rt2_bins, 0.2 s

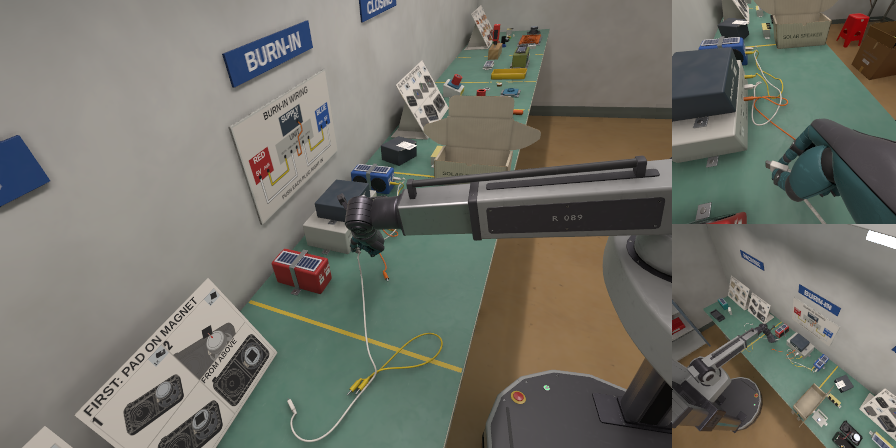R 697 -165 106, 59 -9 -80, -62 -68 -38, 0, tips 17 43 122, 16 62 122, 7 33 71, -8 29 64, -17 31 56. Base. Camera 452 616 785, 29 -76 -58, -96 -25 -15

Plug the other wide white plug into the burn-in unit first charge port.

0 124 104 127 165 106 139 255 129 133 125 129 124 126 128 128 128 128 128 128 128 128 128 128 128 128
